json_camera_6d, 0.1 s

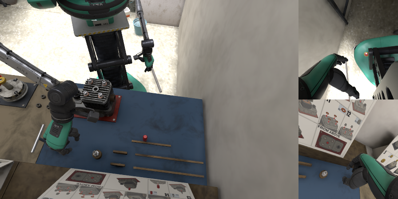R -271 157 571, -2 45 89, -43 80 -41, 14, tips 15 27 124, 15 67 125, 6 44 74, -10 40 66, -21 39 59. L -55 -252 1150, -49 -7 87, -57 -73 -37, 96, tips 15 12 123, 21 -106 124, 4 -106 125, -13 -107 122, -28 -104 102. Base. Camera 1522, 6 -48 -87
{"right": {"position": [-0.271, 0.157, 0.571], "rotation": [0.901, 0.398, -0.174, -0.434, 0.802, -0.411], "gripper": 0.014, "thumb": [0.015, 0.027, 0.124], "index": [0.015, 0.067, 0.125], "middle": [0.006, 0.044, 0.074], "ring": [-0.010, 0.040, 0.066], "little": [-0.021, 0.039, 0.059]}, "left": {"position": [-0.055, -0.252, 1.150], "rotation": [-0.664, 0.677, -0.318, -0.568, -0.733, -0.375], "gripper": 0.096, "thumb": [0.015, 0.012, 0.123], "index": [0.021, -0.106, 0.124], "middle": [0.004, -0.106, 0.125], "ring": [-0.013, -0.107, 0.122], "little": [-0.028, -0.104, 0.102]}, "base": [0.000, 0.000, 0.000]}

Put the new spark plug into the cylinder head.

{"right": {"position": [-0.241, 0.170, 0.581], "rotation": [0.986, 0.163, -0.033, -0.159, 0.871, -0.465], "gripper": 0.010, "thumb": [0.015, 0.026, 0.124], "index": [0.015, 0.065, 0.125], "middle": [0.006, 0.043, 0.074], "ring": [-0.009, 0.040, 0.066], "little": [-0.021, 0.039, 0.060]}, "left": {"position": [-0.055, -0.252, 1.150], "rotation": [-0.664, 0.677, -0.317, -0.568, -0.733, -0.375], "gripper": 0.096, "thumb": [0.015, 0.012, 0.123], "index": [0.021, -0.106, 0.124], "middle": [0.004, -0.106, 0.125], "ring": [-0.013, -0.107, 0.122], "little": [-0.028, -0.104, 0.102]}, "base": [0.000, 0.000, 0.000]}
